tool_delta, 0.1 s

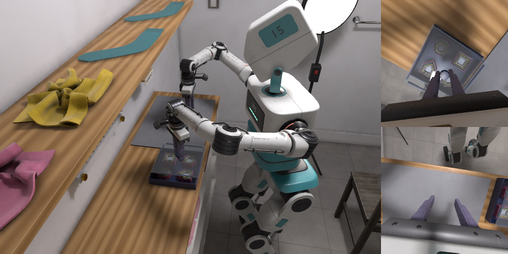R -28 868 1299, 2 100 1, -20 2 -98, 65. L -77 896 978, 1 100 0, -48 1 87, 29. Base. Camera 985, -2 60 80, 100 3 0

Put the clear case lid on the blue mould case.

R500496499501500500500 L501504499499500500490
